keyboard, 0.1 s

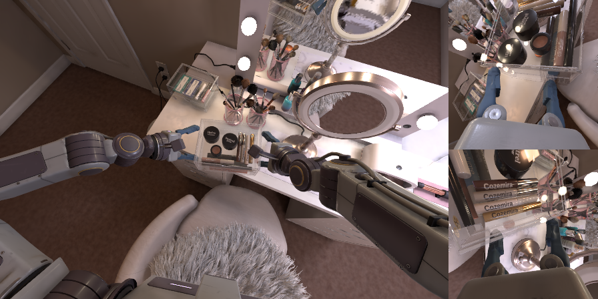R 114 479 186, -30 76 58, 9 -59 81, 72. L -88 479 206, 73 59 35, -9 58 -81, 72. Base. Camera 1412, 0 93 36, 100 0 0

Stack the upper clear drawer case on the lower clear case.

B 0 1 -0.1
